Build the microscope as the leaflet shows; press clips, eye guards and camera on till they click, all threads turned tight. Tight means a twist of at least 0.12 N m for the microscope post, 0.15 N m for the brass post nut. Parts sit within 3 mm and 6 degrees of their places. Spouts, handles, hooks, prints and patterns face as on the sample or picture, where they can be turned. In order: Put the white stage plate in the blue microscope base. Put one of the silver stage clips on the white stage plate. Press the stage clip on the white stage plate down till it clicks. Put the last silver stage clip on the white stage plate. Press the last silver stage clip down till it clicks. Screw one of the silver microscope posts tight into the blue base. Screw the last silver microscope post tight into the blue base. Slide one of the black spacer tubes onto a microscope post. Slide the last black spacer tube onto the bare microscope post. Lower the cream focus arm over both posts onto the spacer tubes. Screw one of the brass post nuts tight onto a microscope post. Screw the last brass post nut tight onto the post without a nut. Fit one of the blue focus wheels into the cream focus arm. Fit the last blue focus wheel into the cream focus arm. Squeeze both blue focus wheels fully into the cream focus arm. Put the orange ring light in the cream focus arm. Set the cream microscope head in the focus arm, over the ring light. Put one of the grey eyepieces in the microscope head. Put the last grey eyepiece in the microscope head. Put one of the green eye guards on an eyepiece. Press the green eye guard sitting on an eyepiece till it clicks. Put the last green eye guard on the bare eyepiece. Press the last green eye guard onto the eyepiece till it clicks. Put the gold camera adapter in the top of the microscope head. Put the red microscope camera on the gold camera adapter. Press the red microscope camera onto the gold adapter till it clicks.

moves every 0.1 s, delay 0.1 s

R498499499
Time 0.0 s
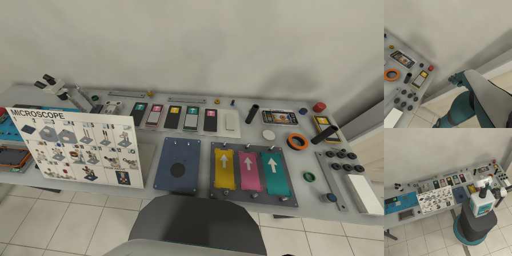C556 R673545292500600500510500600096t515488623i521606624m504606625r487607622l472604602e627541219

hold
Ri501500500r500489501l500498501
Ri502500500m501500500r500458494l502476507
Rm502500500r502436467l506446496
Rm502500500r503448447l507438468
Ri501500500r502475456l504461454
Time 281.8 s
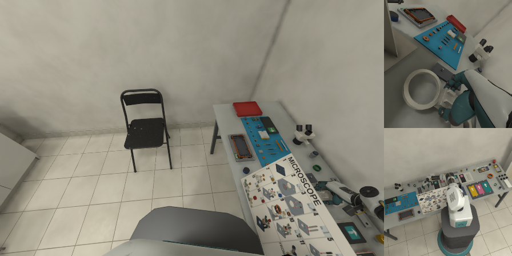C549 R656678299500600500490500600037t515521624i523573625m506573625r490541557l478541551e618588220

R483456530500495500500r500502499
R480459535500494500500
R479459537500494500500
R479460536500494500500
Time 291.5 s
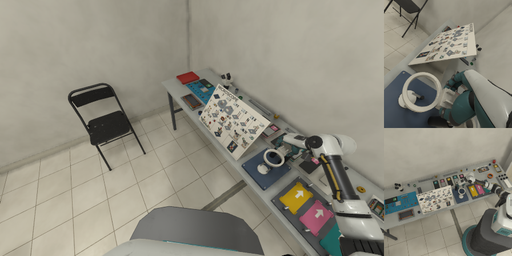C549 R613649341507600506454498589037t513521624i523573625m505574625r490543556l478542551e602610241

hold
R500500499
hold
hold
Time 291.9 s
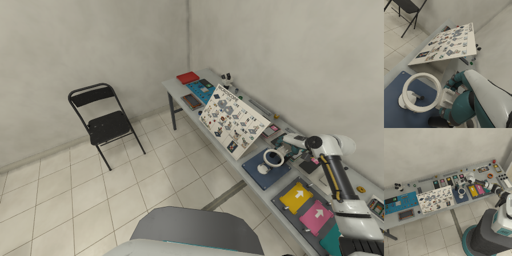C549 R613650341507600506455498589037t513521624i523573625m505574625r490543556l478542551e603610242

R501501499499501502500
R501502499498501503500
R501503499497501504500
R501503500
R501505499498501503500
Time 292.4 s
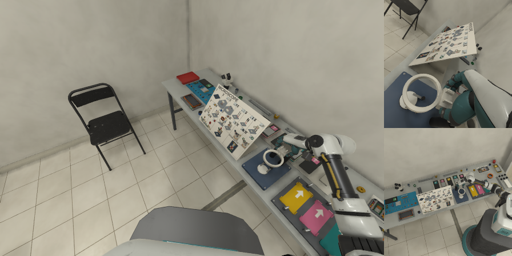C549 R613650342503600504455498589037t513521624i524573625m505573625r490543556l478542551e602610244

R501506499
R501507499
R501507499
R500507499
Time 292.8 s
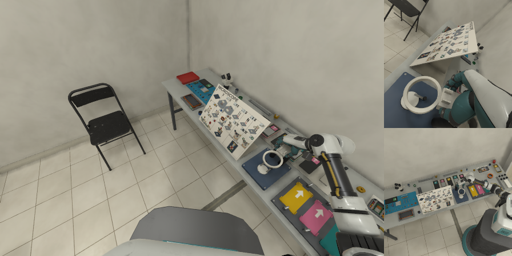C549 R614652342502600503454498589037t513521624i524572625m505573624r490543556l478542551e602610244

R500507499499502500500
R500507498500502499500
R500507498500501498500
R499506498501501497500
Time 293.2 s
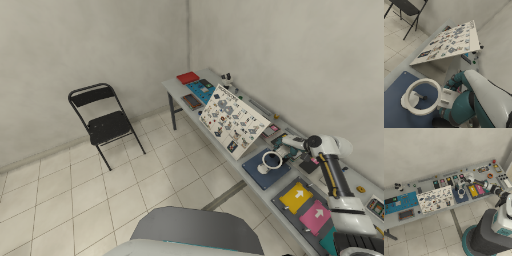C549 R614654342503600504455498589037t513521624i524572625m505573624r490543556l478542551e601611244

R499506498
R499505498500502499500
hold
R500504498
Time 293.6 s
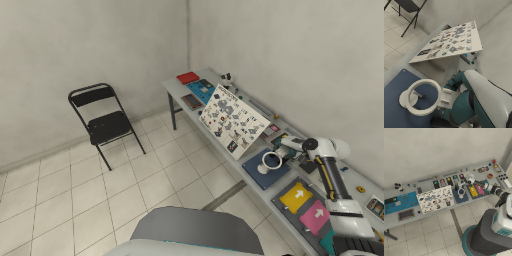C549 R614655342507600507455497589037t512521624i523572625m505574624r490543556l478542550e600612242

hold
hold
R499497500500500500500
Rt512550475i497472490m501475491
hold
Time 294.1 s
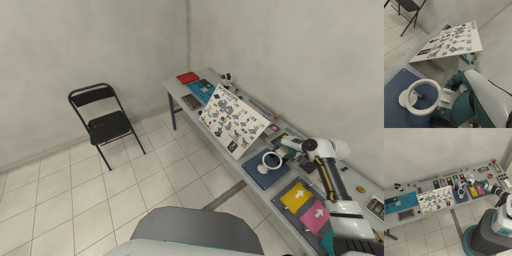C549 R614655342508599507454497589037t513521624i523572625m505573624r490543556l478542550e600612242

hold
hold
hold
R499497499500500499500
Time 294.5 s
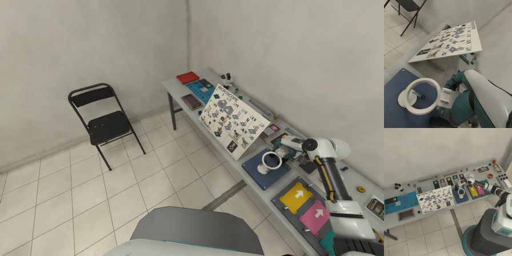C549 R613655342508599507454497589037t514521624i524572625m508574624r490543556l478542550e600612242

hold
hold
hold
R499497499500500500500
hold
